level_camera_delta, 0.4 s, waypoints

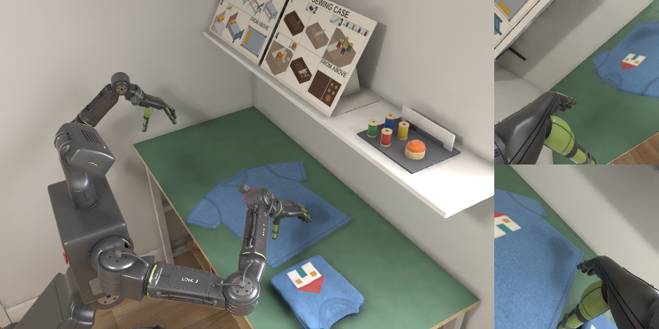R 68 1133 1203, 8 100 4, 76 -8 64, 96, tips 15 -12 123, 21 106 124, 4 106 125, -13 107 122, -28 104 102. L -391 994 1644, 0 100 0, -90 0 -44, 96, tips 15 12 123, 21 -106 124, 4 -106 125, -13 -107 122, -28 -104 102. Base. Camera 1239, -3 59 81, 100 6 0

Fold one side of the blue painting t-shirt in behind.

R494511487497506508500t500500500i500500500r500500500l500500500 L500500500500500500500 B500500500
